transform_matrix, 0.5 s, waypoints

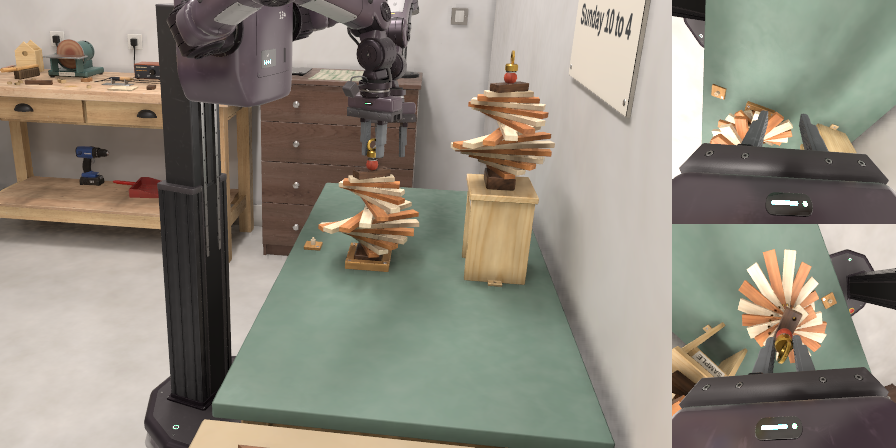R 428 -92 261, 0 0 -100, -98 18 0, 24. L 408 96 212, 10 -14 -99, 83 56 0, 44. Base. Camera 924 -1475 627, -36 87 -34, 92 39 2
right matrix: -0.181 -0.983 0.005 0.428 -0.983 0.181 0.001 -0.092 -0.002 -0.004 -1.000 0.261; gripper: 0.024
left matrix: -0.553 0.828 0.095 0.408 0.816 0.561 -0.139 0.096 -0.169 0.001 -0.986 0.212; gripper: 0.044
base: 0.000 0.000 0.000

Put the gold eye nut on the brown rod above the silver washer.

right matrix: -0.944 -0.331 0.002 0.428 -0.331 0.944 -0.001 -0.092 -0.002 -0.001 -1.000 0.259; gripper: 0.000
left matrix: -0.553 0.828 0.095 0.408 0.816 0.561 -0.138 0.096 -0.168 0.001 -0.986 0.212
